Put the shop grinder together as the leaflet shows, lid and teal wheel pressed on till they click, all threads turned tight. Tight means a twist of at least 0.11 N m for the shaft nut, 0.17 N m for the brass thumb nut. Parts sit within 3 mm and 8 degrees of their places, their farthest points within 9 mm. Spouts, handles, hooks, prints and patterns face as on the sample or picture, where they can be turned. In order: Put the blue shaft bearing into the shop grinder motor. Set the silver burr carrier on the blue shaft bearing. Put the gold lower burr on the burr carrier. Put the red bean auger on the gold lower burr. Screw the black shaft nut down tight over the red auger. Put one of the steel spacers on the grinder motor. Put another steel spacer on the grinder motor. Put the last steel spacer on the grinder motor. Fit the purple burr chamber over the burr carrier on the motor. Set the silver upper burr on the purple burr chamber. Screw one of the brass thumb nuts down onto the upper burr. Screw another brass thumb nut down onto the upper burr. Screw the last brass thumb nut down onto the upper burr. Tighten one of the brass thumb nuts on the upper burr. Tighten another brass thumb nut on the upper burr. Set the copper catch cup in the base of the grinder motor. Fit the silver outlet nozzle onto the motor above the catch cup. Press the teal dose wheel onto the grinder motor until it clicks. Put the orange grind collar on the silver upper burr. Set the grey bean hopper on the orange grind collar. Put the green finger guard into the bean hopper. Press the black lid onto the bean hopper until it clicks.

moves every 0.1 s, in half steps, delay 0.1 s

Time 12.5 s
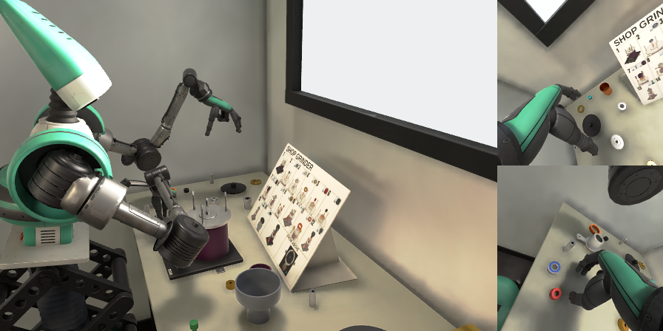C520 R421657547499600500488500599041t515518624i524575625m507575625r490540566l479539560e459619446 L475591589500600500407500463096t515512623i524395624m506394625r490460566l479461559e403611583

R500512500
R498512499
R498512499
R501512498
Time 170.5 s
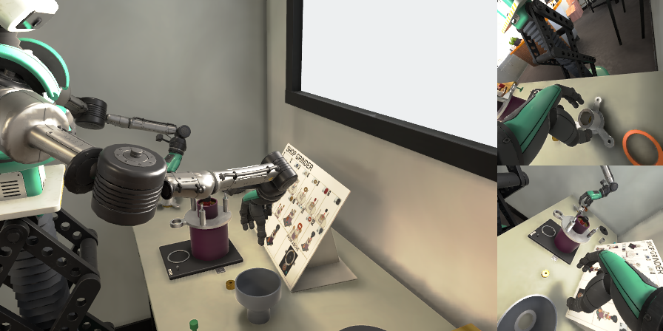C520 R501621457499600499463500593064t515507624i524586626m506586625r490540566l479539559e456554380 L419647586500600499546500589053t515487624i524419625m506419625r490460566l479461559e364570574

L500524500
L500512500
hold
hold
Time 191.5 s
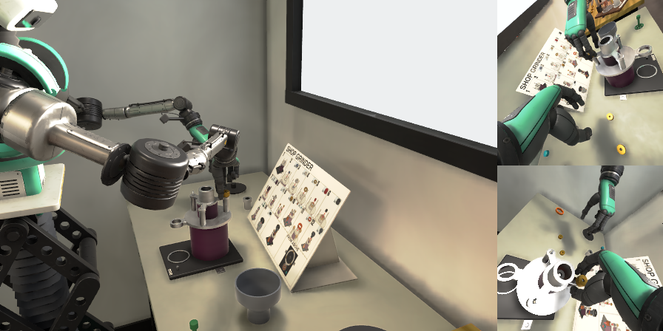C520 R479615503500600500491500600028t517528624i523568625m507574626r490540566l479539559e461558399 L461612556500600499421501561047t515485624i524422625m506422625r490460566l479461560e361570574

R534502513i500499500m500492498
R518502537i499495500m500494499
R495500543t500499500i499493499m500499500
R476498524i500498499m500501500
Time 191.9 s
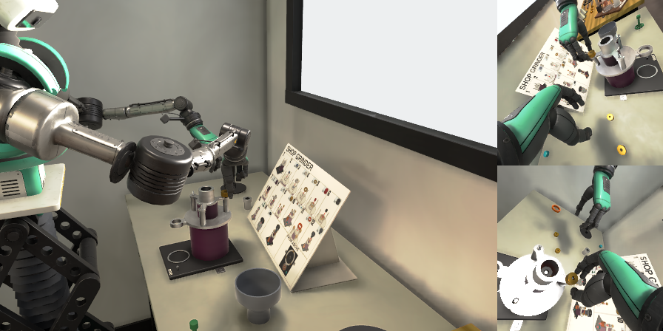C520 R484615508499600499492501600026t515526624i524568626m506566625r490540566l479539559e461558404 L462612556500600500421500561047t515485624i524422625m506422625r490460566l479461560e361570574

R465498504e502494491
R459500499t503504500i500501500
R464500487t506506500
R479500463t507510500m500501501
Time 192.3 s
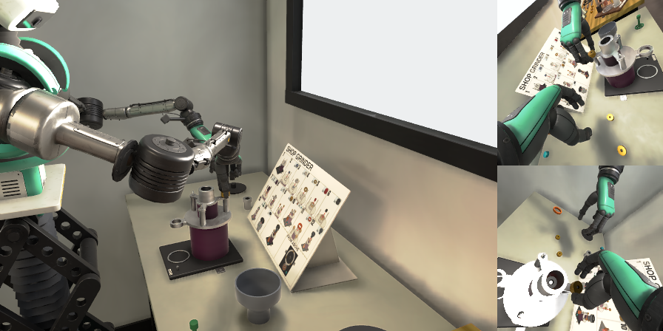C520 R478615508500600499492501600034t511518625i524567625m506567625r490540566l479539559e462557405 L462612555500600500421500561047t515485624i524422625m506422625r490460566l479461560e362570574

R504500456t504509499
R523500473t500502499
R535500493t499499500
R543502500t499497500m499493498
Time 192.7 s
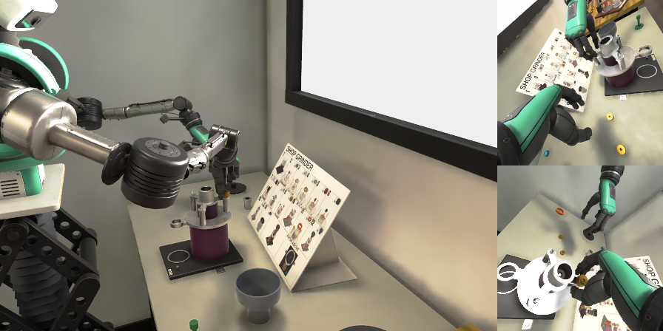C520 R479615503500600500491500600028t516528624i524568625m507575627r490540566l479539559e461557399 L461612556500600499421501561047t515485624i524422625m506422625r490460566l479461560e361570574

R535502514m499491497
R520500535m499493498
R496500541i499494499m500499500
R476498524i500498500m500502501
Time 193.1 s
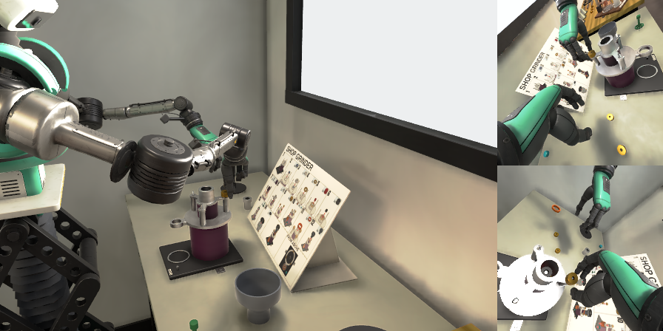C520 R484615508499600499492501600026t515526624i524568625m506565624r490540566l479539559e462557404 L462612556500600500421500561047t515485624i524422625m506422625r490460566l479461560e361570574

R465500504t500501500
R457500500i500501500
R464500487t506506500
R479498463t507510499e498494459
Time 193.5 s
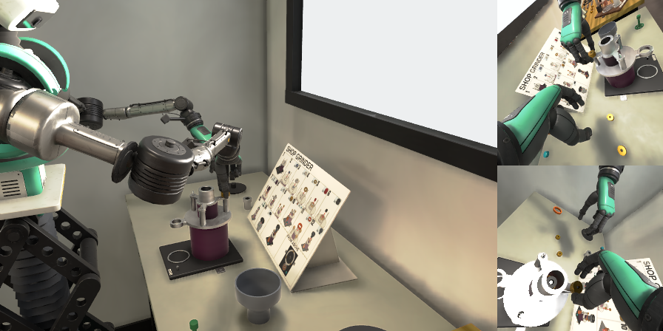C520 R478615508500600499492501600034t511519625i524567625m506568625r490540566l479539559e461558405 L462612555500600500421500561047t515485624i524422625m506422625r490460566l479461560e362570574

R504498456t504508499e498490459
R524500476t500501500
R535502493
R541502498t499498500m499493498
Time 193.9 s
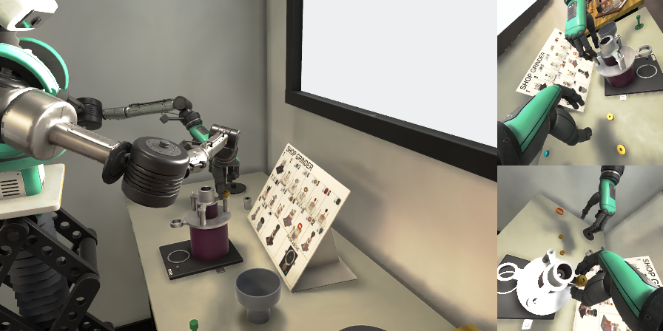C520 R479615503500600500491500600028t516527624i524568625m507574627r490540566l479539559e461557399 L462612556500600500421501561047t515485624i524422625m506422625r490460566l479461560e361570574

R535500512m499492498
R520500535i499495500m500494498
R496502541i499493499m500499499
R475500526i500498500m500501500
